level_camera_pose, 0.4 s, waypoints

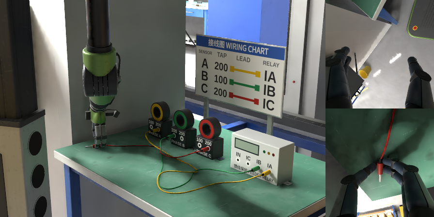R -250 664 1777, -1 100 0, 39 1 -92, 14, tips 0 -16 146, 12 15 147, -12 15 147. L -533 545 1683, 12 92 38, -29 40 -87, 126, tips 0 75 145, 12 -74 147, -12 -74 147. Base. Camera 681, 0 28 96, 100 0 0
R437666694499600500539501408014t500500500i500500500m500500500 L367636671512592538471540413126t500500500i500500500m500500500 B500500500

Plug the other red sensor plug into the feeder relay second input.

R437667694499600499539500408000t500508497i500494498m500493498
